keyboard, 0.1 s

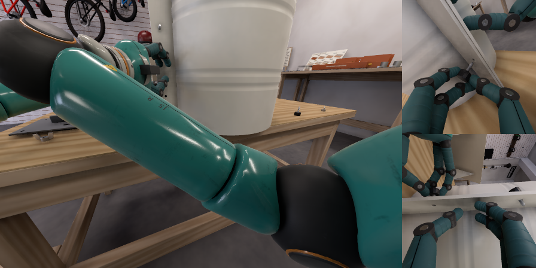R -95 -14 376, 23 -2 97, 0 -100 -2, 19, tips 0 -19 146, 12 17 147, -12 18 147. L -117 67 432, 97 23 -8, -20 61 -77, 0, tips 0 8 142, 12 -22 148, -12 6 141. Base. Head -2 23. Camera 760, 0 39 92, 100 0 0

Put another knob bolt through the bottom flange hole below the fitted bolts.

R> z4 L> a1 r1 w1
